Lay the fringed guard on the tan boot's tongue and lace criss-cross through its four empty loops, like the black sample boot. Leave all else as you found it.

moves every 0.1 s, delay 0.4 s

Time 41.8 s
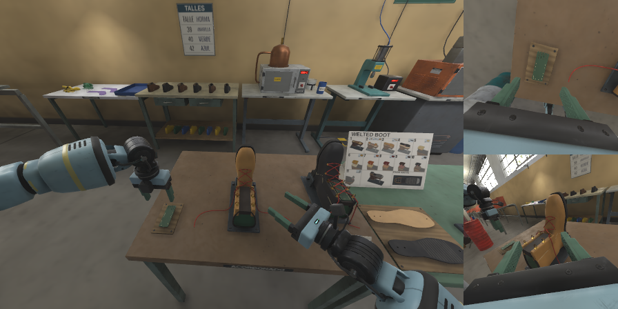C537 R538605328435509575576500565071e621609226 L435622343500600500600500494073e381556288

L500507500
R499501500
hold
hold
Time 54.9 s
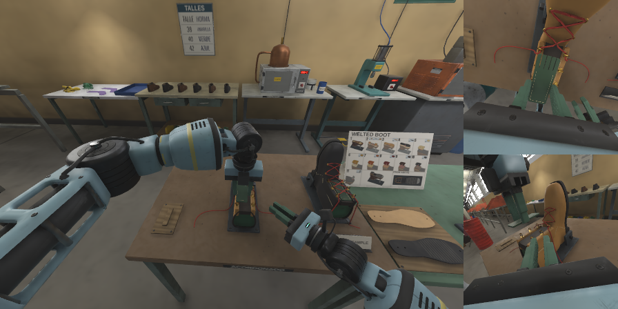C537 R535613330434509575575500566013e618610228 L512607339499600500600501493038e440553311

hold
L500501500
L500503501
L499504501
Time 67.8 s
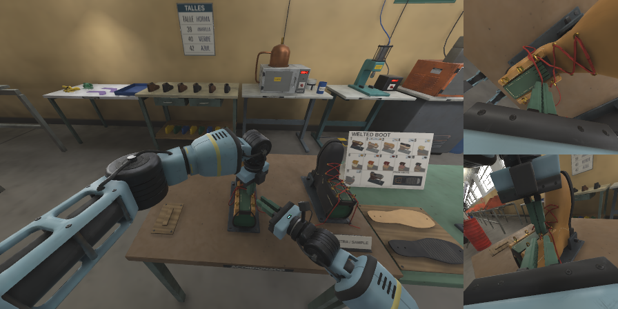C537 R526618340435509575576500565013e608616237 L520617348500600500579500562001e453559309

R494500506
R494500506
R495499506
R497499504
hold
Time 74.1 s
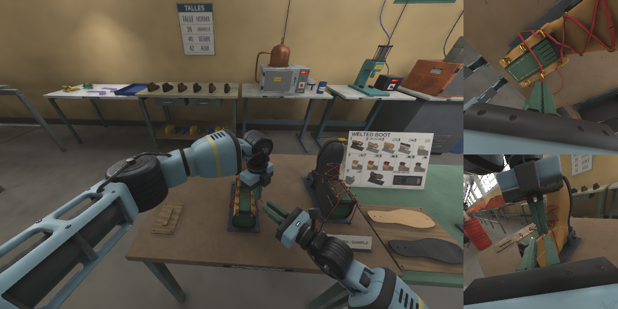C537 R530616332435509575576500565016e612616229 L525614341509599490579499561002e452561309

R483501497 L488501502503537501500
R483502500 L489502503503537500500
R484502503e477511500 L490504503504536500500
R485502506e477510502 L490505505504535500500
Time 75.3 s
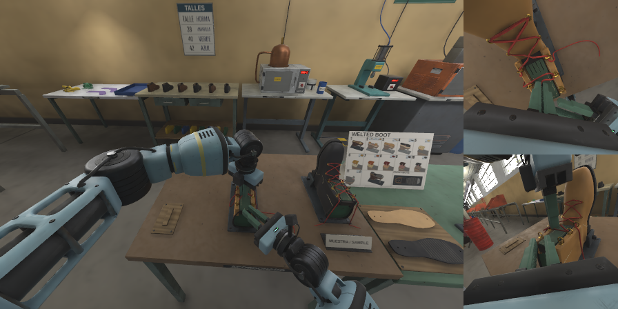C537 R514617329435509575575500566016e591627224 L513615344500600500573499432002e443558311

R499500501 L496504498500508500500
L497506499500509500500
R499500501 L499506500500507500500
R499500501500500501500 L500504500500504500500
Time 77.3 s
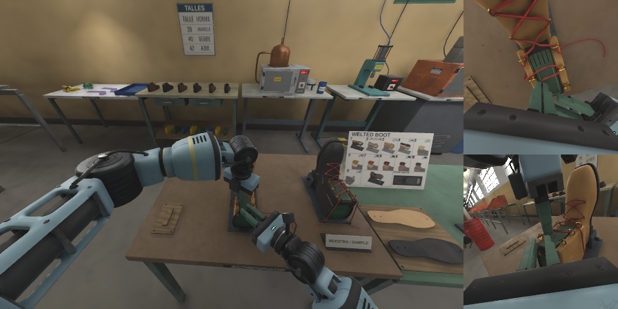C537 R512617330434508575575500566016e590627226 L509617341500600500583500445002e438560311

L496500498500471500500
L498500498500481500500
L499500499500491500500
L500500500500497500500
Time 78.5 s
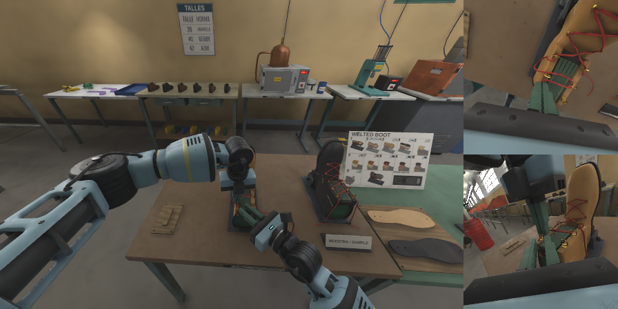C537 R510617331434508575575501566016e589628227 L507617340500600500599500512002e434561310

hold
hold
R500500500
hold
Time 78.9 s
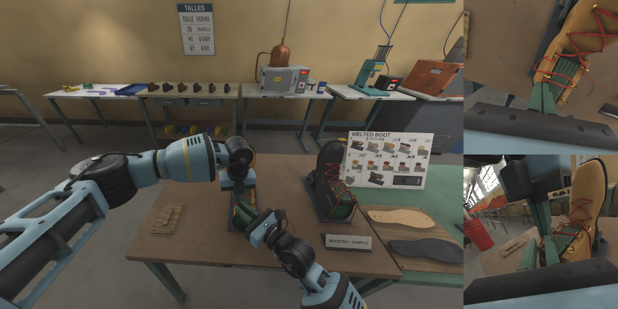C537 R507618334434508575575501566016e585628229 L507617340500600500599500512002e434561310

R500500500500500500493
hold
R500500500500500500496
hold
R500500500500500500497
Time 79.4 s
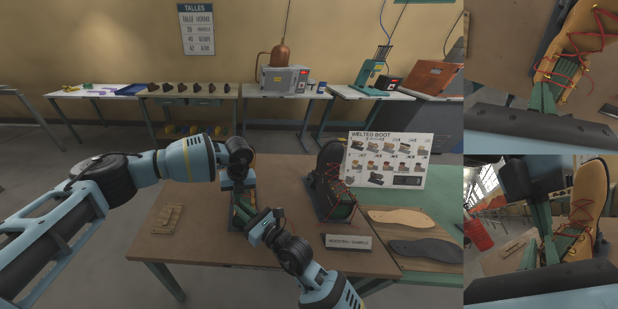C537 R506618334434508575575500566016e584629230 L507617340500600500599500512002e434561310

hold
hold
R500500499
R501500498
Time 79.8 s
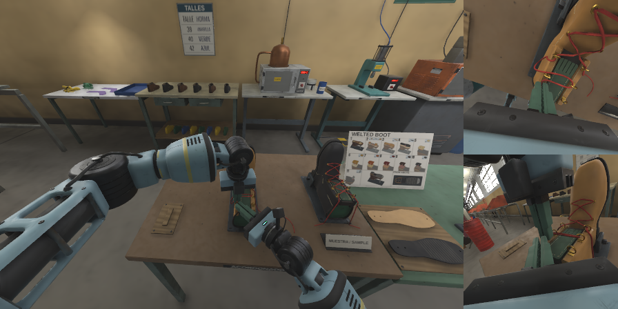C537 R506618334434508575575500566001e584629230 L507617340500600500599500512002e434561310

hold
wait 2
L500500500500499500510
L500500500500499500508
hold
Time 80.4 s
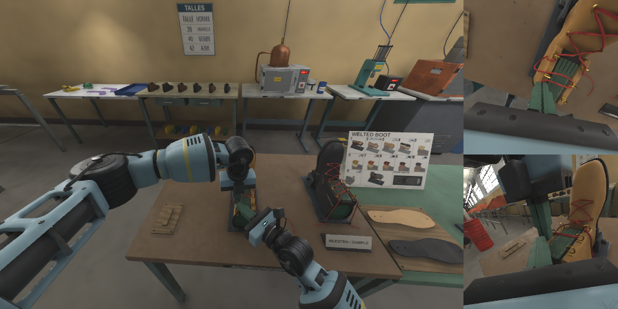C537 R507617334434508575575500566000e584629230 L507617339500600500599500512002e434561310

hold
R502499493499499499500 L500497500
R504498480498498498500 L500491500
R504500469497497496500 L500487500
R501504465495495494500 L500486500
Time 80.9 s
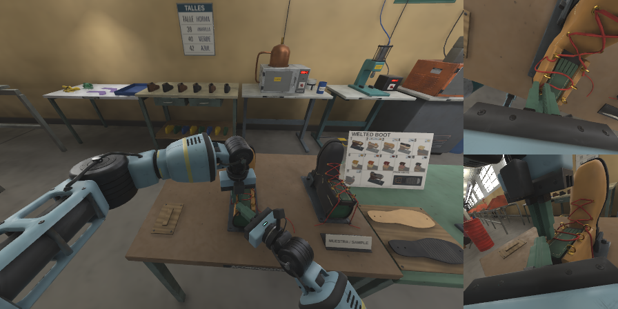C537 R507618334434508575575500566000e584629230 L507617340500600500599500513009e434561310

R498510466494493493500 L500486501
R495515469494492492500e518494491 L500486503
R494520470494492492500e517494494 L500487503
R494522472493493492500 L500487503
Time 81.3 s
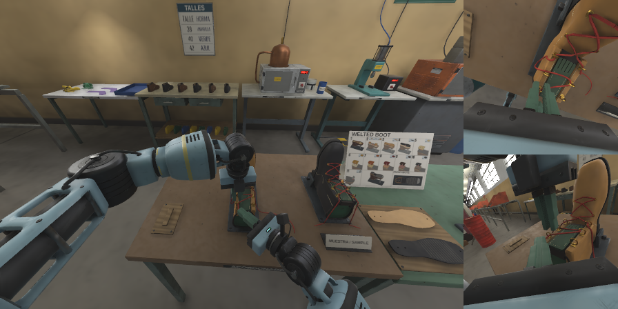C537 R508617326432512573573500568000e587629224 L507614340501600500599499512009e434559311

R494525474493493492500 L500487503
R494526477494492492500 L501486504
R495529478493492492500 L501487505
R496530479493493493500 L500487506
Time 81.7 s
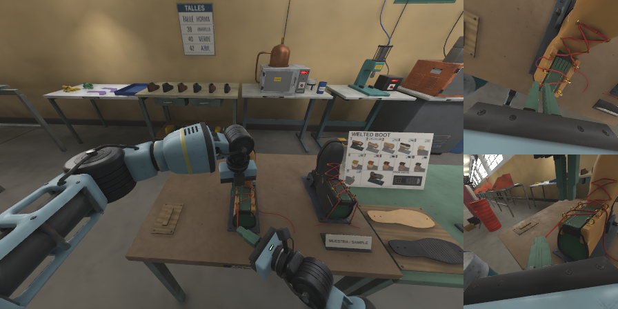C537 R506623312427526563565498576000e593627219 L507608341500600500599500512009e434556311

R497523484495494494500 L500490504
R498511492
hold
L500500501
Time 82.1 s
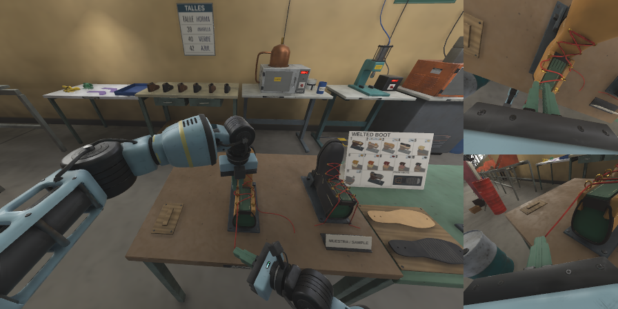C537 R504635301425541552557499582000e597625217 L507602342500600500599500512009e435553311

R500500501
hold
R500501499
R500502497
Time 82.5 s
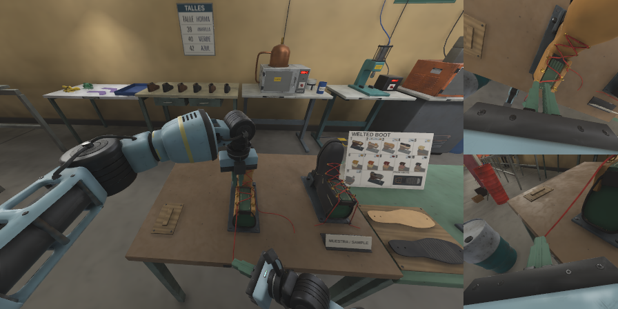C537 R503641297425547546552500585000e598625218 L507600343500600500599500512009e436552311

R500503495
R500503495
R499503495
R499503495
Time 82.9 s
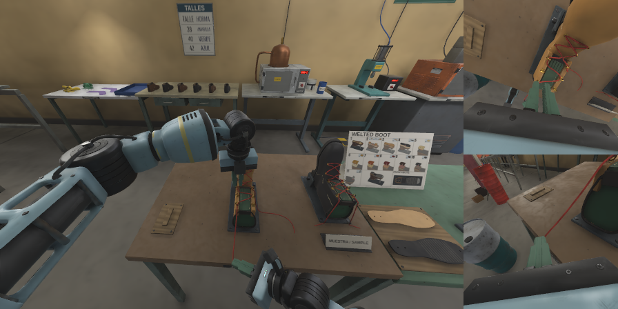C537 R503641297425547546552500585000e598625217 L507600343500600500599500512009e436552311

R500503495
R500503495
R500500501
hold
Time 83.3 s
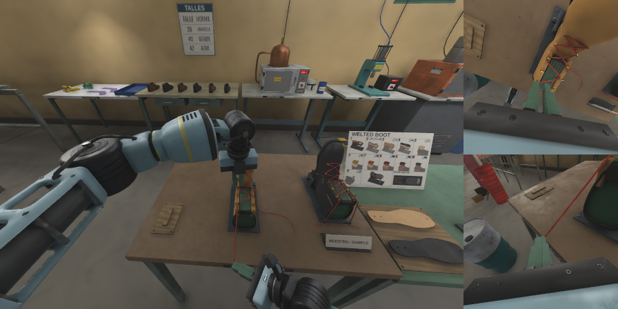C537 R503642295425547546552500585000e598625216 L507600343500600500599500512009e436552311

hold
hold
hold
hold
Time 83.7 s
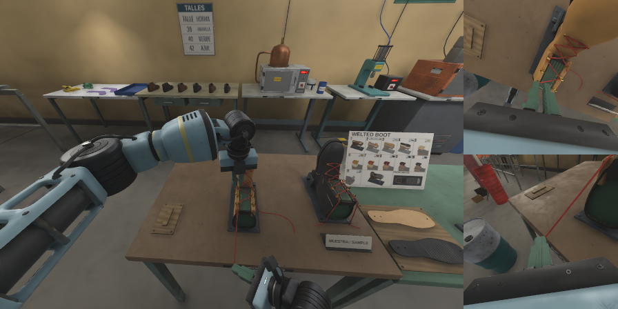C537 R503642295425547547553500585000e598625214 L507600343500600500599500512009e436552311

R500500500500500500530 L500500500500500500504
hold
hold
hold
hold
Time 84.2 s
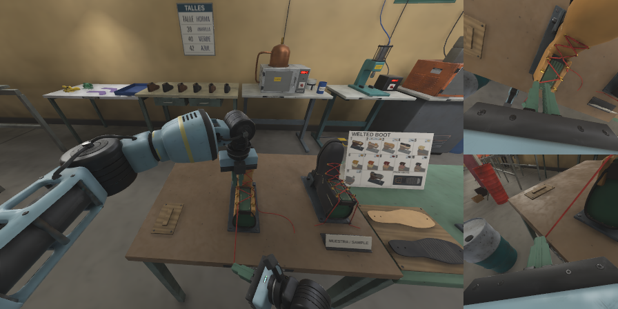C537 R503642295425547546552500585001e598625215 L507600343500600500599500512009e436552311

hold
R507496500504496495500 L498500499502497494500
R519490501513488487500 L493499498505490484500
R526487504519482481500 L489499498506485477500
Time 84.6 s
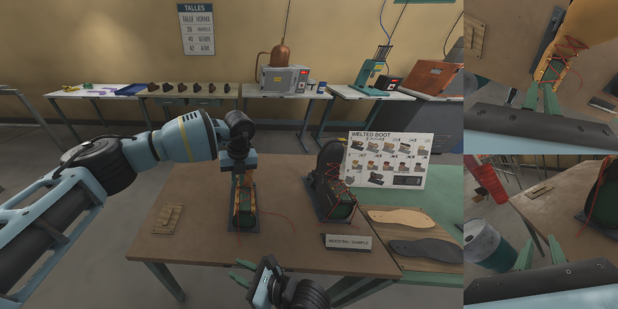C537 R503642295425547546552500585030e598625215 L507600343500600500599500512013e436552311

R526489506521479479500 L488499497505483475500
R526490509520478478500 L489500497503481475500
R527491511520478477500 L490500496501481475500
R527493513519477477500 L491501496499481476500
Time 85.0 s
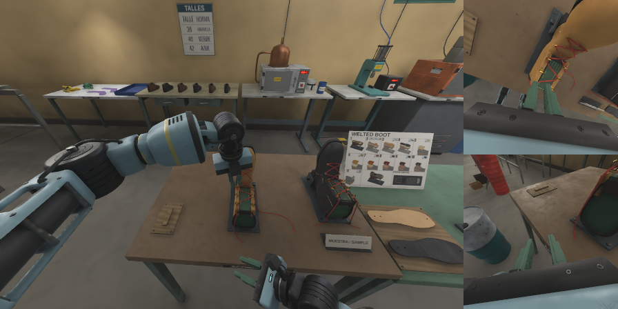C537 R508640295426551544541483589030e603622219 L505600343515599506596484521013e428554311

R527494514518477477500 L491502496498480476500
R528494517517477476500 L491503496496480476500
R528495519516476476500 L491504495495481476500
R529497521514476476500 L492505495494481477500
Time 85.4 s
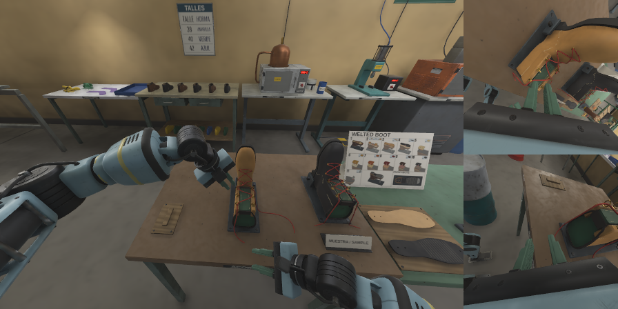C537 R520635299432563538500449586030e619609233 L501600341547587518575450544013e406563304

R530498524512475475500 L492506494492481477500
R531499526510474475500 L493506494491482476500
R531501528508473475500 L494507494490482476500
R531504530505472475500 L496508494490482477500
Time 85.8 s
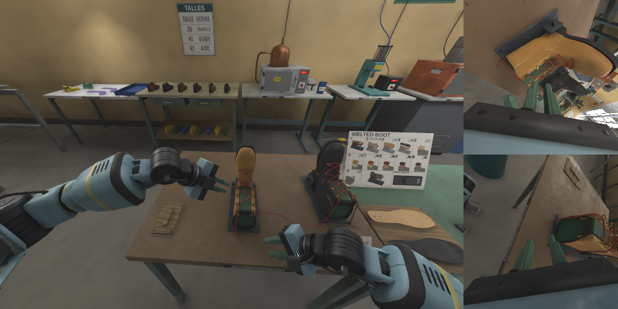C537 R532633307444576533453438563030e626596245 L497601340567568530537434565013e391574293

R531506532501471475500 L497508494489483476500
R530510533497471476500 L498509494489484475500
R528514533494472477500 L498509494488485476500
R524519531492478480500 L499509494488485476500
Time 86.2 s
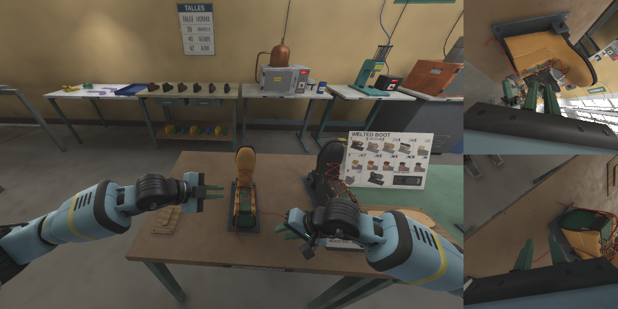C537 R544633317461588527418453534030e627587256 L494603338577550540500437578013e383585280

R518522527492488485500 L500508494488485475500
R512522520494497491500 L500509494488486476500e534548448
R507519513497502495500 L500509494489487477500e542545445
R503513507499503498500 L500508496492490482500e536532456
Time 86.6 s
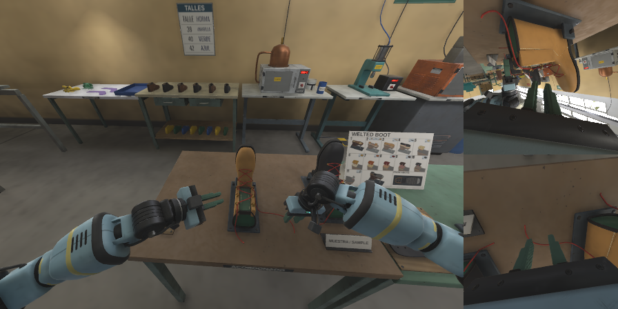C537 R559638332488599509401489491030e620581270 L493607335579527554457463582013e384600265

R500506503500502499500 L500505498e519515478
R500501501 Le506503495
L500500501500500500500
hold
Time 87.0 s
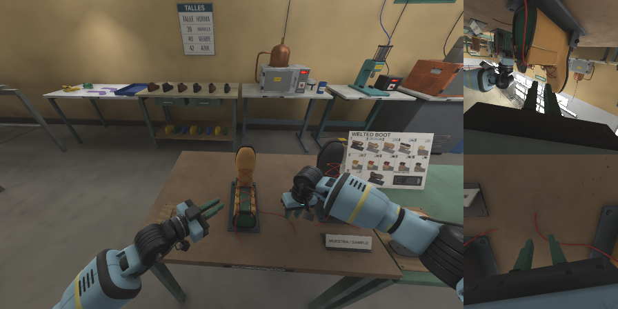C537 R563646340500600500401500487030e610582279 L493611332574511566434496575013e396619244

hold
hold
R500501499500500500492
R501501497
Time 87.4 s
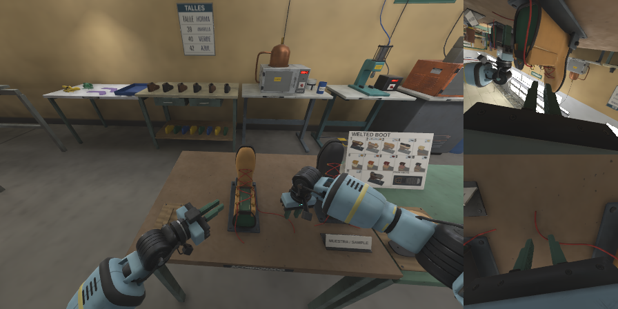C537 R563647341501600501401501488030e609582280 L493611333573509568432500573013e401623239

R501502496500501500496
R501502496
R502502495
R502502495
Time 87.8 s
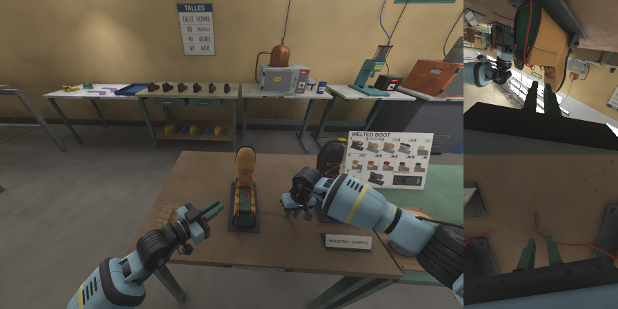C537 R563647340500600501401501488022e609582279 L493611333573509568432500573013e401623239

R502503496
R501503496499501500500
R501503496
R501503496
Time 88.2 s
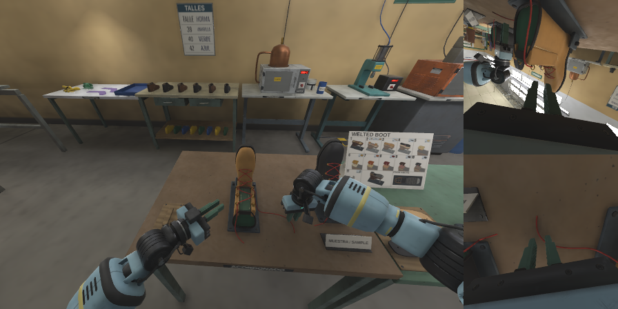C537 R564648338500600501401501488018e610583278 L493611333573509568432500573013e401623239

R501503496
R501503496500500501500
R501504497
R501504499500501500500
